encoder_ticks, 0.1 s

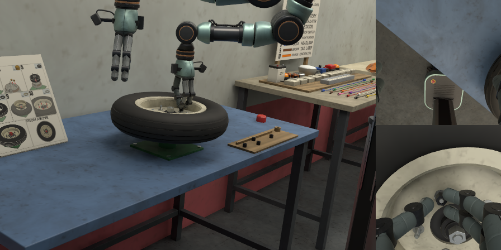R joints 13 11 74 11 -88 -125, 484 -321 147, -1 0 -100, -53 85 0, 10, tips 0 -14 145, 12 13 147, -12 14 147. L joints 49 -15 46 -10 -96 101, 638 90 314, 0 0 -100, 0 -100 0, 126, tips 0 75 145, 12 -74 147, -12 -74 147. Torso joints 939. Base. Camera 506 1303 528, -3 -96 -27, -100 1 9
2195,2172,2891,2169,1052,629,10,0,-14,145,12,13,147,-12,14,147,2608,1876,2567,1935,959,3193,126,0,75,145,12,-74,147,-12,-74,147,939,0,0,2048

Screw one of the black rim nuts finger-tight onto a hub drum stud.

2194,2170,2889,2167,1061,288,10,0,-13,145,12,13,147,-12,14,147,2607,1876,2568,1935,959,3193,126,0,75,145,12,-74,147,-12,-74,147,939,0,0,2048
